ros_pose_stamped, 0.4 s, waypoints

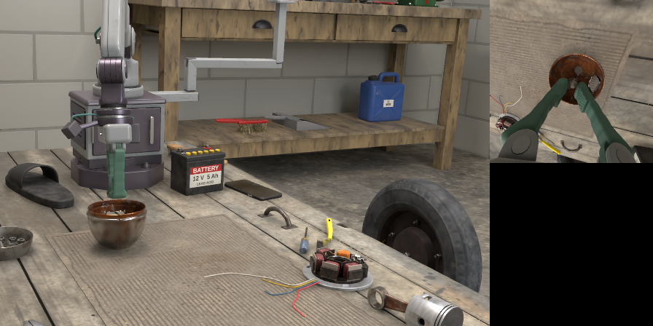R 465 -155 115, 18 -1 -98, -98 13 -18, 14. Camera 1611 -530 475, -85 47 -24, 48 88 5
pose: {position: {x: 0.4650, y: -0.1549, z: 0.1146}, orientation: {x: -0.656, y: 0.749, z: -0.065, w: 0.063}}
gripper: {position: 0.0139}

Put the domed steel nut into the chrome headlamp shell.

pose: {position: {x: 0.4618, y: -0.1593, z: 0.1139}, orientation: {x: -0.658, y: 0.748, z: -0.065, w: 0.057}}
gripper: {position: 0.0100}
